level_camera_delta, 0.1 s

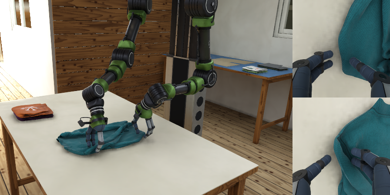R -211 574 1093, -13 99 -3, -58 -5 81, 42, tips 0 -30 145, 12 29 146, -12 29 146. L -2 574 1250, -3 100 4, -84 -5 54, 35, tips 0 26 145, 12 -26 146, -12 -25 146. Base. Camera 609, 1 30 95, 100 -3 0

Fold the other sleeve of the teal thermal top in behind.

R501505499501499500500t500500500i500500500m500500500 L500504500500499501501t500500500i500499500m500500500 B500500500
